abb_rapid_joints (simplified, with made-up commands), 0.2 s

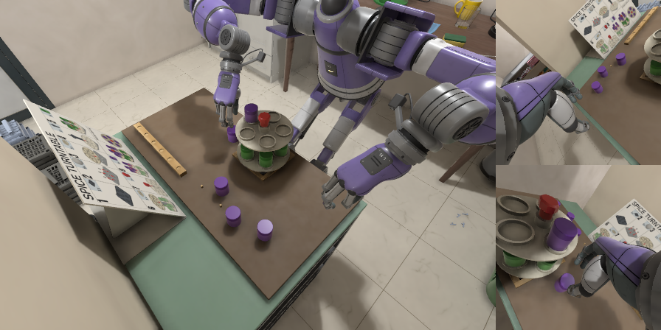R joints 137 48 -103 130 62 -62 62, 472 -65 115, 0 0 -100, 88 48 0, 47, tips 15 16 125, 24 78 126, 6 78 125, -10 41 66. L joints 144 80 -95 102 97 -66 0, 526 360 203, 0 0 -100, -92 39 -1, 50, tips 15 -14 125, 24 -79 126, 7 -80 126, -10 -41 66. Torso joints 307. Base. Camera 845 431 652, -41 -47 -79, -73 68 -3
T_ROB_R: MoveAbsJ [136.7,48.0,-102.6,129.7,62.1,-61.5,62.3], v10, fine, tool0;
T_ROB_R: g_MoveTo 46.5;
T_ROB_R: Set_thumb [14.7,16.1,124.7];
T_ROB_R: Set_index [24.0,77.7,125.7];
T_ROB_R: Set_middle [6.1,77.5,125.3];
T_ROB_R: Set_ring [-9.8,40.5,65.9];
T_ROB_L: MoveAbsJ [143.7,80.0,-95.1,101.7,96.7,-65.9,-0.4], v10, fine, tool0;
T_ROB_L: g_MoveTo 50.4;
T_ROB_L: Set_thumb [14.7,-14.2,124.7];
T_ROB_L: Set_index [24.0,-79.4,125.6];
T_ROB_L: Set_middle [6.6,-79.7,125.7];
T_ROB_L: Set_ring [-9.8,-40.6,66.2];
Set_torso [307.5];
Set_base [0.0,0.0,0.0];

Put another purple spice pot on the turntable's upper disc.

T_ROB_R: MoveAbsJ [133.4,48.2,-103.9,129.3,58.0,-59.7,62.0], v150, fine, tool0;
T_ROB_R: g_MoveTo 50.3;
T_ROB_R: Set_thumb [14.7,14.2,124.7];
T_ROB_R: Set_index [24.0,79.5,125.7];
T_ROB_R: Set_middle [6.1,79.4,125.3];
T_ROB_R: Set_ring [-9.8,40.6,65.1];
T_ROB_L: Set_thumb [14.8,-13.9,124.7];
T_ROB_L: Set_index [24.0,-79.6,125.7];
T_ROB_L: Set_middle [6.5,-79.8,125.7];
T_ROB_L: Set_ring [-9.8,-40.6,66.3];
Set_base [-0.2,0.2,0.0];
